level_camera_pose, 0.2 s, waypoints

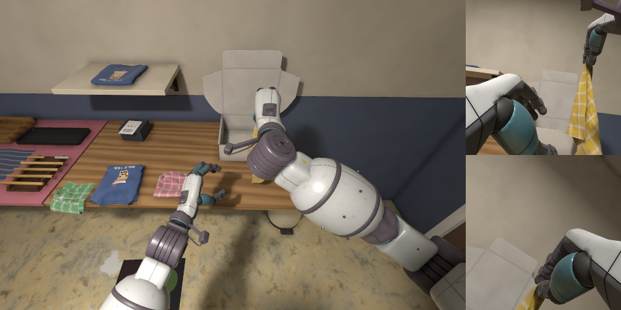R 98 344 581, 13 57 81, 9 -82 56, 0, tips 20 48 154, 30 63 155, 6 60 154. L -49 544 453, 60 45 66, 29 64 -71, 59, tips 21 -18 154, 30 -98 155, 6 -98 155. Base. Head 0 43. Camera 1503, 0 68 73, 100 0 0
R525586395513557581509418556000t500500500i500500500m500500500 L488636363560545566529564429059t500500500i500500500m500500500 B500500500 E500500

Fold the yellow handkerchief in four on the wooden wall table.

Rt503517494i499488495m500495498 E499500
